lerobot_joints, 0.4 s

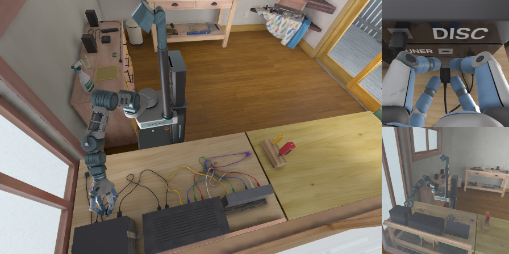R joints -46 -19 37 89 -18 6 121, 337 727 130, 1 76 -64, 70 -46 -54, 30, tips 0 -24 156, 22 0 155, 0 25 156, -25 0 157. Torso joints 557. Base. Camera 33 959 1083, -19 -54 -82, -97 25 7
{"j1.pos": -46.1, "j2.pos": -19.5, "j3.pos": 37.2, "j4.pos": 88.8, "j5.pos": -18.1, "j6.pos": 6.3, "j7.pos": 121.4, "grip.pos": 19, "thumb_x.pos": 0.0, "thumb_y.pos": -24.0, "thumb_z.pos": 156.2, "index_x.pos": 22.4, "index_y.pos": 0.0, "index_z.pos": 155.4, "middle_x.pos": 0.0, "middle_y.pos": 24.9, "middle_z.pos": 156.4, "ring_x.pos": -24.9, "ring_y.pos": 0.0, "ring_z.pos": 156.8, "t1.pos": 557.3, "forward.pos": 0.0, "left.pos": 0.0, "turn_left.pos": 0.0}

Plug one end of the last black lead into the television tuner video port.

{"j1.pos": -46.7, "j2.pos": -19.1, "j3.pos": 38.4, "j4.pos": 86.8, "j5.pos": -17.9, "j6.pos": 7.0, "j7.pos": 121.7, "grip.pos": 17, "thumb_x.pos": 0.0, "thumb_y.pos": -23.8, "thumb_z.pos": 156.1, "index_x.pos": 22.1, "index_y.pos": 0.0, "index_z.pos": 155.3, "middle_x.pos": 0.0, "middle_y.pos": 21.7, "middle_z.pos": 155.6, "ring_x.pos": -21.1, "ring_y.pos": 0.0, "ring_z.pos": 155.5, "t1.pos": 557.3, "forward.pos": 0.0, "left.pos": 0.0, "turn_left.pos": 0.0}
